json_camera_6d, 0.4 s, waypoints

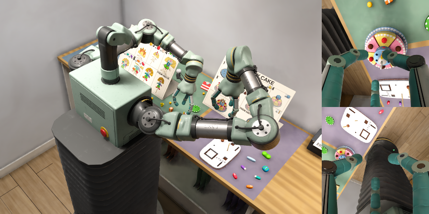R 258 3 1251, -4 72 69, -66 50 -56, 53, tips 0 -35 147, 30 17 147, -30 18 146. L 107 -14 1627, -22 79 58, 50 -42 76, 58, tips 0 23 147, 20 -12 147, -56 -33 147. Base. Camera 2018, 4 -73 -68
{"right": {"position": [0.258, 0.003, 1.251], "rotation": [0.750, 0.477, -0.457, -0.660, 0.497, -0.564], "gripper": 0.053, "thumb": [0.000, -0.035, 0.147], "index": [0.030, 0.017, 0.147], "middle": [-0.030, 0.018, 0.146]}, "left": {"position": [0.107, -0.014, 1.627], "rotation": [-0.840, -0.452, 0.300, 0.497, -0.420, 0.759], "gripper": 0.058, "thumb": [0.000, 0.023, 0.147], "index": [0.020, -0.012, 0.147], "middle": [-0.056, -0.033, 0.147]}, "base": [0.000, 0.000, 0.000]}

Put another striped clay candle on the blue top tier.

{"right": {"position": [0.257, 0.002, 1.252], "rotation": [0.751, 0.476, -0.458, -0.659, 0.497, -0.564], "gripper": 0.053, "thumb": [0.000, -0.035, 0.147], "index": [0.030, 0.017, 0.147], "middle": [-0.030, 0.018, 0.146]}, "left": {"position": [-0.022, -0.076, 1.710], "rotation": [-0.752, -0.496, 0.434, 0.646, -0.421, 0.637], "gripper": 0.058, "thumb": [0.000, 0.022, 0.146], "index": [0.019, -0.012, 0.147], "middle": [-0.056, -0.032, 0.147]}, "base": [0.000, 0.000, 0.000]}
